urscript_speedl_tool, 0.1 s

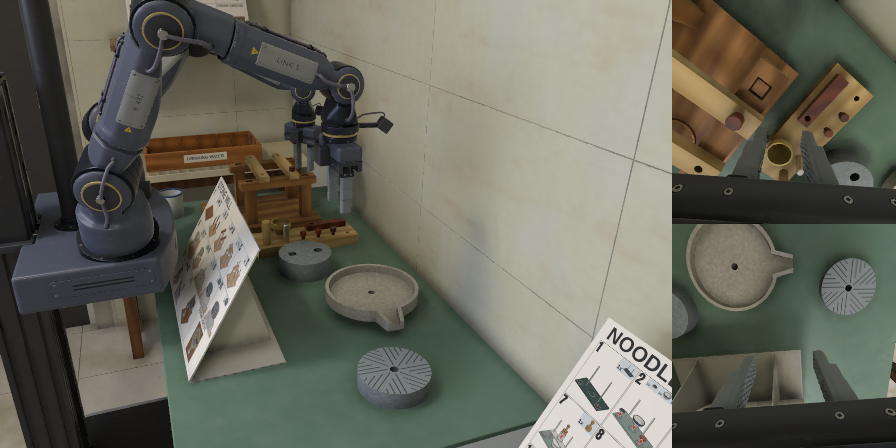R 9 403 1017, 0 100 0, 34 0 -94, 59. L -88 517 1577, -1 100 1, 81 1 -59, 35. Base. Camera 726, 0 41 91, 100 -1 0

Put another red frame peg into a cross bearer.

speedl(in_tool([0.000, 0.000, 0.000, 0.00, 0.00, 0.00]), a=5) # right
rq_move(118) # right
speedl(in_tool([-0.041, 0.181, 0.120, -0.02, -0.05, -0.26]), a=5) # left
rq_move(171) # left
set_base([0.000, 0.000, 0.00])
